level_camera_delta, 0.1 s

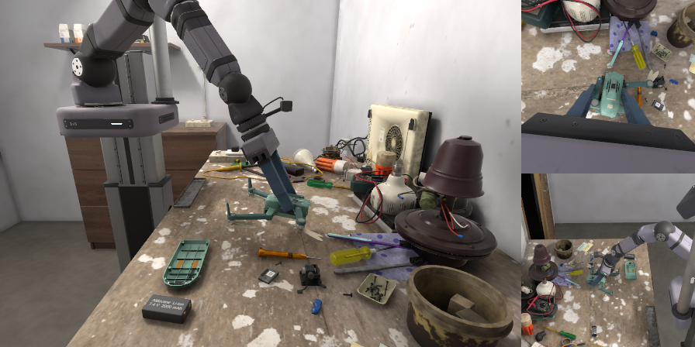R 65 250 585, 44 89 -10, -21 0 -98, 61. Camera 1095, 0 30 95, 100 0 0

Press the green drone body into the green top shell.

R486497494501482499491
